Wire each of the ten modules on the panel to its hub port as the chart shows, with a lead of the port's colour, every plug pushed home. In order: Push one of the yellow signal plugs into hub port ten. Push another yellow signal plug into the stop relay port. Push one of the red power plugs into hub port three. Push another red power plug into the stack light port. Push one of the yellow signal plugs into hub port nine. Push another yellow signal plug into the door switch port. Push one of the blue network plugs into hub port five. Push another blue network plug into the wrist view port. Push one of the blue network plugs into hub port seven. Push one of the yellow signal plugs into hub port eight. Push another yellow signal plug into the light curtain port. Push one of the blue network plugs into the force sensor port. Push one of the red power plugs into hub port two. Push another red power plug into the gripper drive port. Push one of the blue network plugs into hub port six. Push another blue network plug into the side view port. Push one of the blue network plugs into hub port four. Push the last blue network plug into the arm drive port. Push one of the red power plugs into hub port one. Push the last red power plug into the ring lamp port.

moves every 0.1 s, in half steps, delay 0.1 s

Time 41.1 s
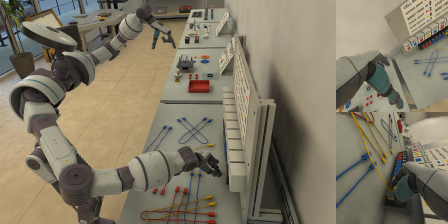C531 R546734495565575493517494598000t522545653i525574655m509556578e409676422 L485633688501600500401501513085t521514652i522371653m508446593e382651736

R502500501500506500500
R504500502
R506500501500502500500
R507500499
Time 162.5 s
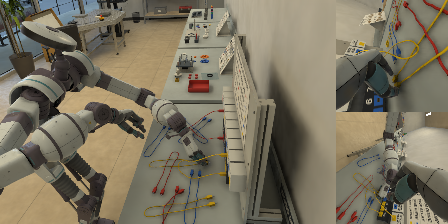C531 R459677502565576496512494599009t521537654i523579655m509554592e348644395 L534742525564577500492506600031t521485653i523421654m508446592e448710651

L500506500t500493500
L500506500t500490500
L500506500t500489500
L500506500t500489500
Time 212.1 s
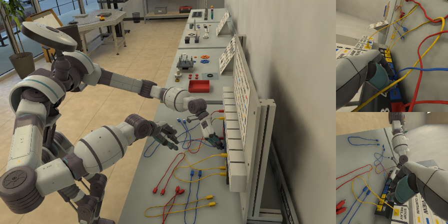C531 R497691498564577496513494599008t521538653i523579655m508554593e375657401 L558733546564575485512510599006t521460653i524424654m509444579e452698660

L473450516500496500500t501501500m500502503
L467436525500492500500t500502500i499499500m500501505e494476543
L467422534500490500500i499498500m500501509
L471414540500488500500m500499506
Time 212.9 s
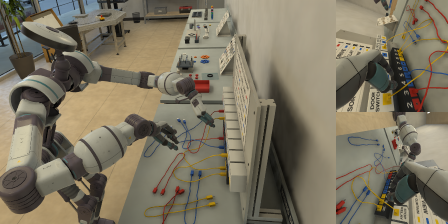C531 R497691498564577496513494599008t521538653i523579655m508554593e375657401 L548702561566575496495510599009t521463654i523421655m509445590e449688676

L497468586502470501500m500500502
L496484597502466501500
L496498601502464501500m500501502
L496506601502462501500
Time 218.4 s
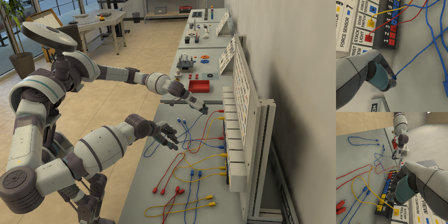C531 R497691498564577496513494599008t521538653i523579655m508554593e375658401 L546728631551576540433505574001t521457653i524427655m508444578e419691707

L509434465497552501500t503482494i503517494
L510438463497554501500t503480493i503519493
L511438465497554501500t503478493i503521492
L512440464497554501500
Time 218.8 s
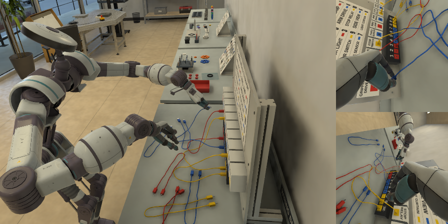C531 R497691498564577496513494599008t521538653i523579655m508554593e375658401 L548714622562576519465505594000t521457653i524428655m508444578e422680711

L515442465497552501500t504478493
L520448465497548501500
L525460468497540501500e544494465
L531478474499530502500e543500462
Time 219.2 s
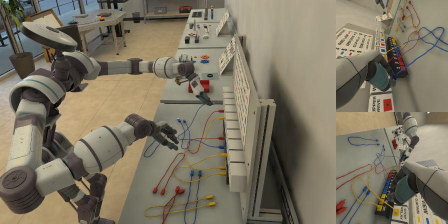C531 R497691498564577496513494599008t521538653i523579655m508554593e375658401 L551702614564576495501506600000t520456653i524427655m508444578e428674708

L536496483499518502500e536506463
L535510489500508500500e527510468
L527512494500502500500e519506478
L516510498t504481494i503520493
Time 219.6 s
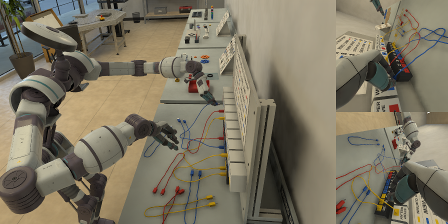C531 R497691498564577496513494599008t521538653i523579655m508554593e375657401 L559701611563577487512506599000t520456653i524427655m508444578e436675701

L507504499t504487496i502514496
Lt503491497i501510497
hold
hold
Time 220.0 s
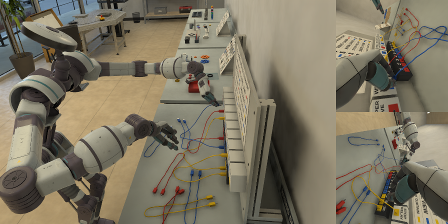C531 R497691498564577496513494599008t521538653i523579655m508554593e375657401 L560702610563577487512506599001t521457653i524427655m508444578e438675699

hold
L500500500
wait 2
L504496500499498502500
L509494500497496503500
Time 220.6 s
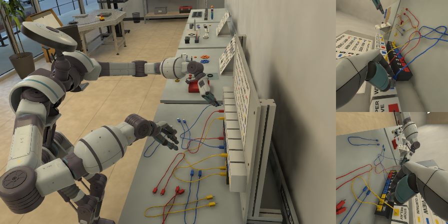C531 R497691498564577496513494599008t521538653i523579655m508554593e375657401 L560702611563577488512506599001t521457653i524427655m508444578e438675699

L509496500
L507498499500498500500
L507498499
L507500499
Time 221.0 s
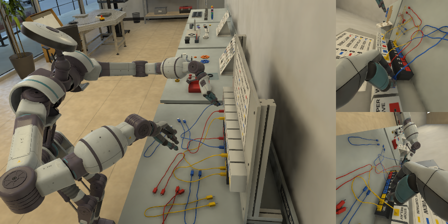C531 R497691498564577496513494599008t521538653i523579655m508554593e375657401 L562701610562577488510507599001t521457653i524427655m508444578e439675698

L507500499
L507500499
hold
L504500500
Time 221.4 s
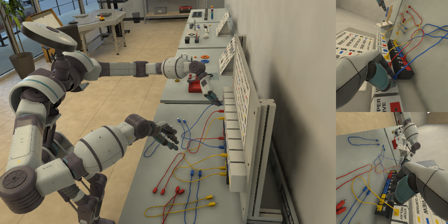C531 R497691498564577496513494599008t521538653i523579655m508554593e375657401 L563701610562577488510507599001t521457653i524427655m508444578e440675697

L504500500
L504500500
L504500500t502489497i502511496
Lt501487496i502514495
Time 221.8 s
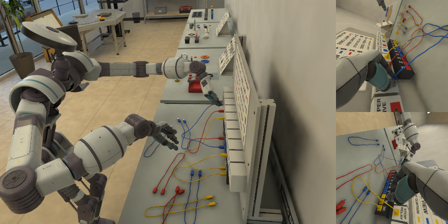C531 R496691498564577496513494599008t521538653i523579655m508554593e375657401 L564701610562577488510507599001t521457653i524427655m508444578e440675696

Lt502484495i503516494
Lt502482495i503518494
Lt502480494i503519493
Lt503478493i504522492
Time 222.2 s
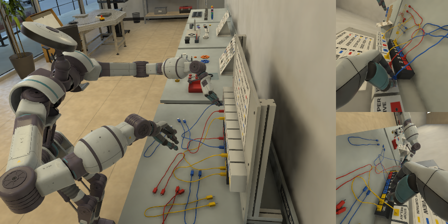C531 R497691498564577496513494599008t521538653i523579655m508554593e375657401 L564701610562577488510507599001t521457653i524428655m508444578e440675696

Lt503478492
L507502499
L512504497t502484495i501516494
L517504497t502483494i501518493
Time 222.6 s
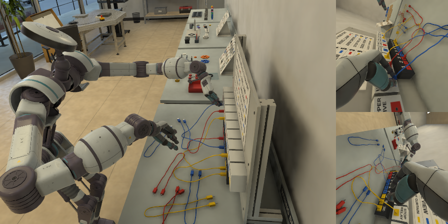C531 R496691498564577496513494599008t521538653i523579655m508554593e375657401 L565701610562577488510507599000t522456653i526428655m508444578e441675696

L519506497t502481493i502520492
L521504498t502478492i503522491
L521506498
L516506498
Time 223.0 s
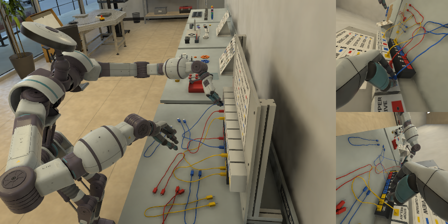C531 R496691498564576496513494599008t521538653i523579655m508554593e375657401 L567701610562577488510507599000t522457653i526428655m508444578e442676694

hold
L506506501
L502506501
L499504502
L497504501
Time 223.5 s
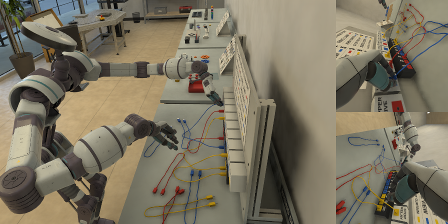C531 R496691498564576496513494599008t521538653i523579655m508554593e375657401 L567702610562577488510507599000t522457653i526428655m508444578e442676694

hold
hold
R493498490 Lt503484495i502516494
R486496478 L500500500t501494498i501506498
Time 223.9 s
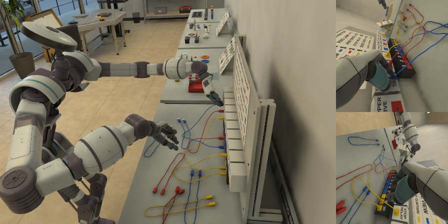C531 R497691498564577496513494599008t521538653i523579655m508554593e375657401 L567702610562577488510507599000t521456653i525428655m508444578e442676694

R471490461 L496496500t500501500i500499500
R459486445 L491490500
R448482431 L479478497500498500500t500501500
R440482423 L467470492500496500500i500500499
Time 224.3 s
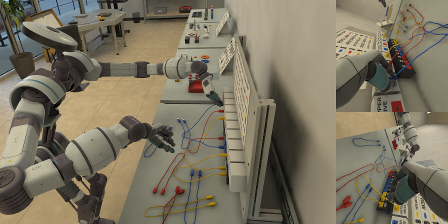C531 R491690490564576496513495599008t521538653i523579655m508554593e365654398 L566701610562577488510507599003t521458653i525425655m508444578e441676695

R438478418 L454474475500488500500t500503500i499497500m500500501e483480528
R441480421 L451482458500482500500t501504500i499495500m500501506
R465490451 L468492468500488500500i499496500m500500507
R490498483 Lt500502500i499498500m500503506
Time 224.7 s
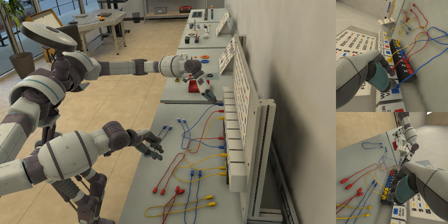C531 R478685473565576496513494599008t521538653i523579655m508554593e344645395 L557696605563577494501507600006t521461653i525423655m508444581e438672700

L504504502m500500504
Lm500499504
R499500502500500500500 Lm500498504
Lm500500503
